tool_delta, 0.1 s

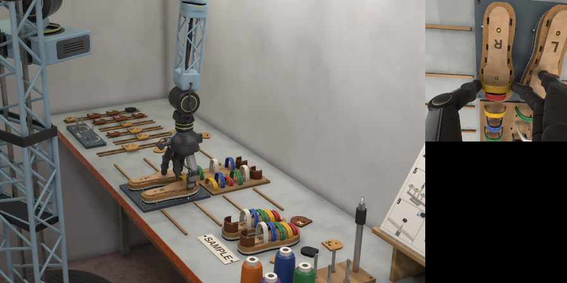R -86 955 2094, 0 100 0, -49 0 87, 58, tips 0 -42 175, 30 95 176, 0 40 178, -30 94 176. Base. Camera 1020, 0 36 93, 100 -1 0

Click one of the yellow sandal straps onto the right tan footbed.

R500500502500500500486t500505499i500500500m500493500r500500500 B500500500
